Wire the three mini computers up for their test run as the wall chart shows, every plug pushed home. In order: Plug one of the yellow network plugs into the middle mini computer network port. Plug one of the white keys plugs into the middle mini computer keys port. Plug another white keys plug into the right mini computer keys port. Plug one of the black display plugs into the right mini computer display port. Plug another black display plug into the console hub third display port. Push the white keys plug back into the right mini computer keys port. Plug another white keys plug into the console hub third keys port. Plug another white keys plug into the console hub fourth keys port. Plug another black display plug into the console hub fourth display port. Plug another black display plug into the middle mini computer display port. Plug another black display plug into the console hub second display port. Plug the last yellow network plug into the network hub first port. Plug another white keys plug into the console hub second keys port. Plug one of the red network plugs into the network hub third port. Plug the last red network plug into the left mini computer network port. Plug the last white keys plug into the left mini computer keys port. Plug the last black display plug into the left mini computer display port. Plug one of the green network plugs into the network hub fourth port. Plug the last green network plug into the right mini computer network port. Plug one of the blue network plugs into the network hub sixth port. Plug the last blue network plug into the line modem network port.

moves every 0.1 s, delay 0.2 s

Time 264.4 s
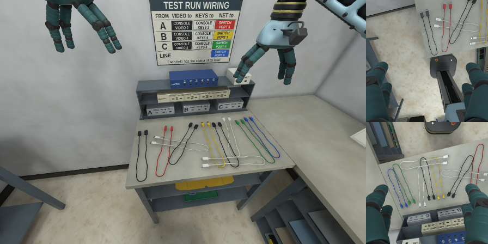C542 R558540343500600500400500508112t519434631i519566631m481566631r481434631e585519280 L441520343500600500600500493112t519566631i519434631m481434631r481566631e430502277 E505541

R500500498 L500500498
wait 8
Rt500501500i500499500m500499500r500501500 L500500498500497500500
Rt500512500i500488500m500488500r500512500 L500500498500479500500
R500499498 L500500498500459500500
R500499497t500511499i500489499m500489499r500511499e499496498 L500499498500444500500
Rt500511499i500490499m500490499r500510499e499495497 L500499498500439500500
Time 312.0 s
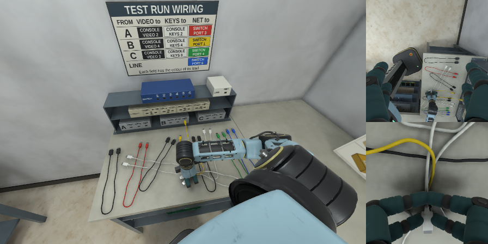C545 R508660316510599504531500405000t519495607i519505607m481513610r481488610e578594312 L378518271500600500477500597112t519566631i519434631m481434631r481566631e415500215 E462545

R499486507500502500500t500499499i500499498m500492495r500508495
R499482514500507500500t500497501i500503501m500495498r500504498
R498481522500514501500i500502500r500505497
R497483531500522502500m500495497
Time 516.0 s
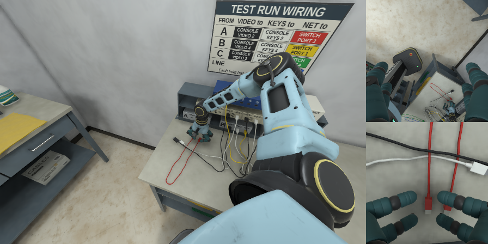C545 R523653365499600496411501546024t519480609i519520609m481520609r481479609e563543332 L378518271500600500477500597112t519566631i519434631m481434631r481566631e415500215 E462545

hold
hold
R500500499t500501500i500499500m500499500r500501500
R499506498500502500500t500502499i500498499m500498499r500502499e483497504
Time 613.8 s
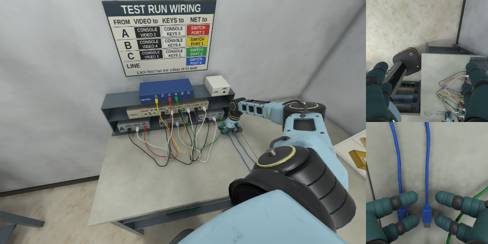C545 R571660382501600497402500480019t519482608i519518608m481518608r481482608e588568318 L378518271500600500477500597112t519566631i519434631m481434631r481566631e415500215 E462545

R500506498
hold
Rr500499501
Rr500498501
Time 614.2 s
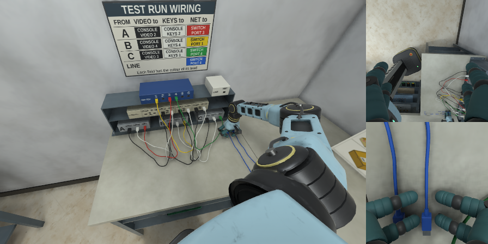C545 R571663382501600497402501479020t519481609i519518609m481518609r481483608e588570319 L378518271500600500477500597112t519566631i519434631m481434631r481566631e415500215 E462545

Rt500505500i500495500m500496501r500504501
hold
Rt500505500i500495500m500496501
Rt500505500i500495500m500496500r500504501
Rt500505500i500495500m500501500r500499501
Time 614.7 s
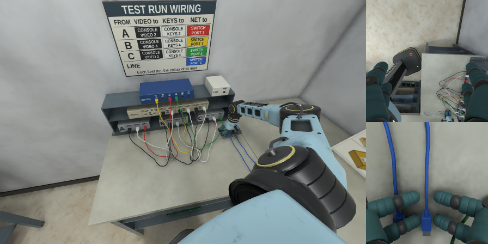C545 R571663382501600497402501479014t519485609i519515609m481515609r481485608e588570319 L378518271500600500477500597112t519566631i519434631m481434631r481566631e415500216 E462545

Rt500505500i500495500m500501500r500498501
Rt500505500i500495500
Rt500505500i500495500
Rt500505500i500495500
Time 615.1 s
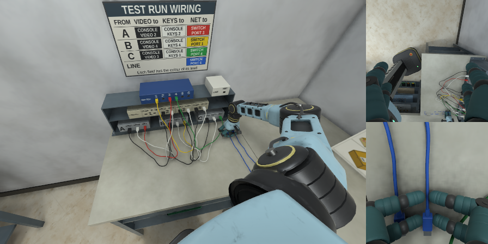C545 R571663382501600497402501479002t519491609i519509609m481515609r481486608e588570319 L378518271500600500477500597112t519566631i519434631m481434631r481566631e415500216 E462545

Rt500506499i500494499
Rt500503497i500495496m500496498r500503499
Rt500508493i500488490m500488493r500511494
Rt500512488i500482483m500483487r500517487
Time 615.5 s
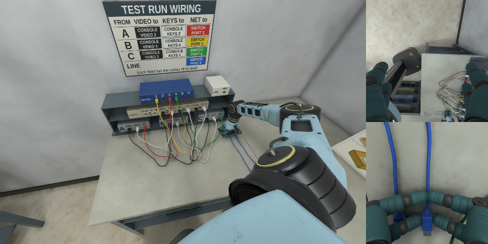C545 R571663382501600497402501479000t519494611i519508611m481515609r481485608e587570319 L378518271500600500477500597112t519566631i519434631m481434631r481566631e415500216 E462545

Rt500513488i500481482m500483486r500517487
Rr500516488
hold
hold
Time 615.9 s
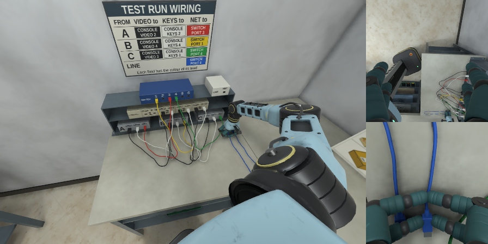C545 R571663382501600497402501479000t519495609i519506609m481512608r481489606e587570319 L378518271500600500477500597112t519566631i519434631m481434631r481566631e415500215 E462545

R500494499
R500486499
R500475499
R499466498
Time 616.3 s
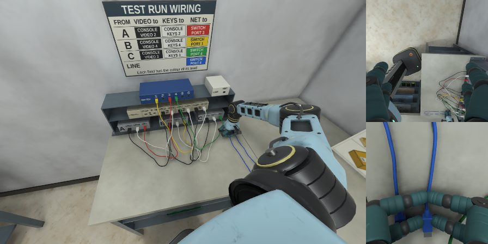C545 R571663382501600497402501479000t519495609i519506609m481512608r481489607e587570319 L378518271500600500477500597112t519566631i519434631m481434631r481566631e415500215 E462545

R499455498
R498446499
R498437499
R498432499
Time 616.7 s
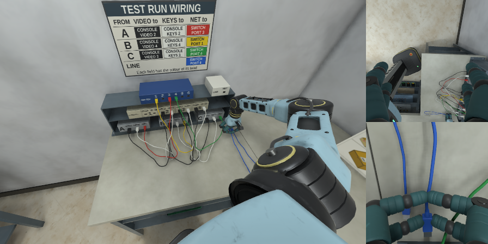C545 R571653382501600497402501480000t519495609i519506609m481512608r481489607e591564317 L378518271500600500477500597112t519566631i519434631m481434631r481566631e415500215 E462545

R499429499
R498427499
R498426499
R495428498
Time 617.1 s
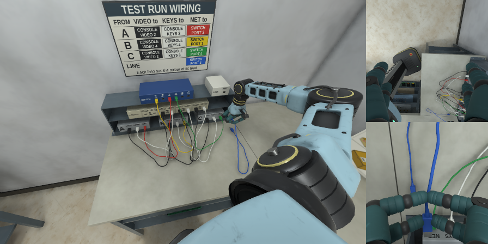C545 R570631382501600498402501479000t519495609i519506609m481512608r481489607e595553314 L378518271500600500477500597112t519566631i519434631m481434631r481566631e415500215 E462545

R481439496500501501500
R464453493501501501500
R447472490
R436486489502501500500
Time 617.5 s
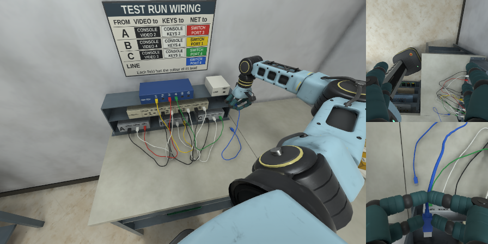C545 R568607382501600498402500480000t519495609i519506609m481512608r481489607e597548312 L378518271500600500477500597112t519566631i519434631m481434631r481566631e415500215 E462545

R430495488502501501500e480526522
R428498487502501501500e475525523
R428499487502501501500e469526524
R429500488502501501500
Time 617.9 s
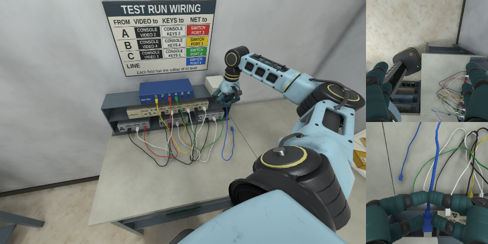C545 R548600378501600500402501481000t519495609i519506609m481512608r481489607e593554317 L378518271500600500477500597112t519566631i519434631m481434631r481566631e415500215 E462545

R434503494502501501500
R441506502
R456510513
R470513521501500501500
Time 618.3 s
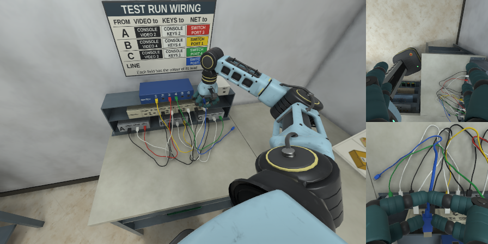C545 R522601375500600502402500482000t519495609i519506609m481512608r481489607e577565327 L378518271500600500477500597112t519566631i519434631m481434631r481566631e415500215 E462545

R484513522
R493510519
R498506511
hold
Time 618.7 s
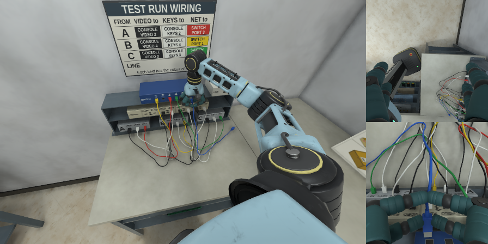C545 R512604381499600502402500483000t519495609i519506609m481512608r481489607e568568330 L378518271500600500477500597112t519566631i519434631m481434631r481566631e416500215 E462545

hold
hold
hold
hold
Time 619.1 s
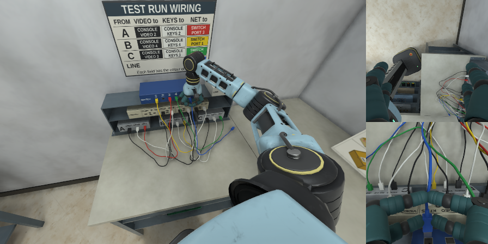C545 R511606384499600502402500483000t519495609i519506609m481512608r481489607e566568331 L378518271500600500477500597112t519566631i519434631m481434631r481566631e415500215 E462545

R499498501498500502500
R498497503496500504500
R498497505
R499498506498500502500
R499499506
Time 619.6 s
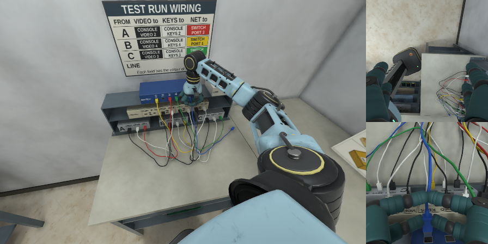C545 R510606385496600500402497483000t519495609i519506609m481512608r481489607e565568331 L378518271500600500477500597112t519566631i519434631m481434631r481566631e415500215 E462545

R499499506
R499499506
R499498506
R498499510
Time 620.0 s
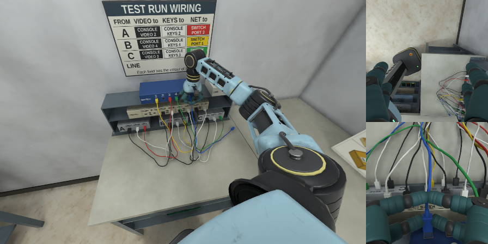C545 R510606387495600498402495482000t519495609i519506609m481512608r481489607e562568332 L378518271500600500477500597112t519566631i519434631m481434631r481566631e415500215 E462545

R497499514
R497499514
R498500512
R499500509
